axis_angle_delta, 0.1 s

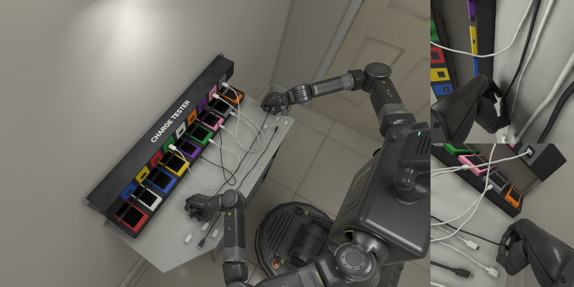R 500 -283 33, 0 0 -100, 100 0 0, 0, tips 18 38 106, 19 53 108, 6 44 68, -10 41 61, -22 40 55. L 527 311 1, 15 69 -71, -98 20 -1, 11, tips 17 -28 106, 17 -65 107, 6 -43 74, -10 -40 66, -21 -39 59. Base. Camera 305 451 1049, 27 -39 -88, -83 -56 -1

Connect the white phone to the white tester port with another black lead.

right position: 0.1 0.0 0.0; thumb: 0.1 0.4 -0.2; index: 0.1 -0.4 -0.3; middle: 0.0 0.0 0.0; ring: 0.0 0.0 0.0; little: 0.0 0.0 0.0
left position: -0.1 0.2 -0.1; rotation: 0.21 0.97 -0.09 0.4; gripper: 1.1; thumb: 0.2 0.1 0.1; index: 0.0 0.0 0.1; middle: 0.0 0.0 0.0; ring: 0.0 0.0 0.0; little: 0.0 0.0 0.1
base: 0.0 0.0 0.0
